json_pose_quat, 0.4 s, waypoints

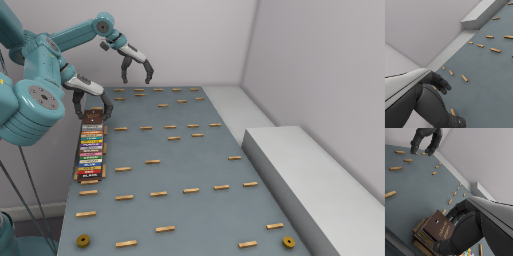R 335 144 78, 0 -1 -100, 100 1 0, 52, tips 17 13 125, 22 81 126, 3 81 126. L 482 359 103, 0 -1 -100, -100 0 0, 66, tips 15 -7 124, 21 -87 126, 4 -87 125. Base. Camera 413 -629 512, 26 81 -52, 97 -24 10
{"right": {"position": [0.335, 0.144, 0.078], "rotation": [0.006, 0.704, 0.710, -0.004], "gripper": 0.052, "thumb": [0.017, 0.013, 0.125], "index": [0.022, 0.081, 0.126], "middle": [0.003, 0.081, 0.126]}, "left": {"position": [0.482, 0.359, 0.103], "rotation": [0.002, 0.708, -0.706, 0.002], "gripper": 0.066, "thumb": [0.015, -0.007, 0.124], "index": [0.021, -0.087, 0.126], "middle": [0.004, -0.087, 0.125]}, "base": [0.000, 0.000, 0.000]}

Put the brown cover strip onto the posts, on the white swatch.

{"right": {"position": [0.335, 0.144, 0.073], "rotation": [0.002, 0.707, 0.707, 0.000], "gripper": 0.038, "thumb": [0.017, 0.020, 0.125], "index": [0.021, 0.077, 0.126], "middle": [0.003, 0.077, 0.125]}, "left": {"rotation": [-0.005, 0.708, -0.706, 0.000], "gripper": 0.065, "index": [0.022, -0.087, 0.126], "middle": [0.003, -0.088, 0.125]}}
